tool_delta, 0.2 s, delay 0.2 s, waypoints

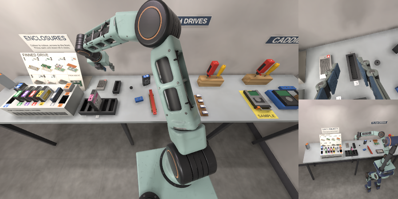R -279 452 611, -3 83 56, 100 0 5, 46. Base. Head -9 53. Camera 689, 0 79 61, 100 0 0

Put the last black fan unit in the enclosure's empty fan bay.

R496635558513501481525 B500501500
